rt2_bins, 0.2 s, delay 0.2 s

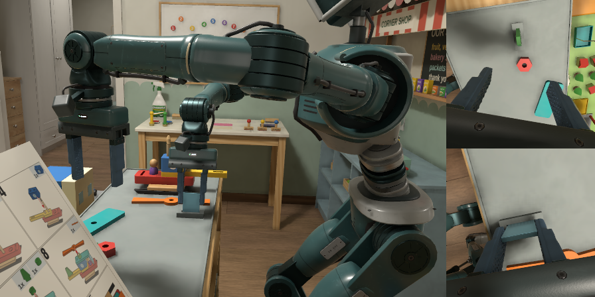R 400 161 53, 0 20 -98, 99 10 2, 39. L 517 402 179, -1 -1 -100, 96 -26 -1, 74. Base. Camera 229 1005 391, 11 -96 -24, -99 -13 3

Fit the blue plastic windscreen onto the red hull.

0 131 126 151 128 128 122 187 128 128 128 128 128 128 84 128 128 128
